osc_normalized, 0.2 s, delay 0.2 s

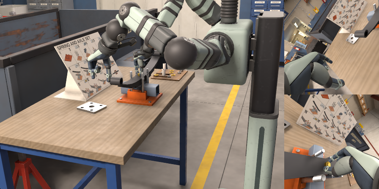R 465 -59 931, 3 -3 -100, 77 -63 4, 6, tips 13 26 105, 13 52 105, 5 38 53, -8 36 47. L 437 378 1040, 1 0 -100, -97 26 -1, 39, tips 12 -4 104, 12 -75 106, 5 -36 62, -8 -33 55. Base. Camera -121 1406 1388, 34 -88 -34, -93 -35 -3

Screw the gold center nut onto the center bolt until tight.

[-0.005, 0.001, 0.011, 0.005, 0.006, 0.653, 0.75, -0.003, -0.020, 0.002, -0.001, 0.022, 0.001, 0.000, 0.000, 0.000, 0.000, 0.000, 0.000, -0.002, -0.001, 0.002, 0.000, 0.000, 0.000, 0.03, 0.000, 0.000, 0.000, 0.000, 0.000, 0.000, 0.000, 0.000, 0.000, 0.000, 0.000, 0.000, 0.000, 0.000, 0.000]
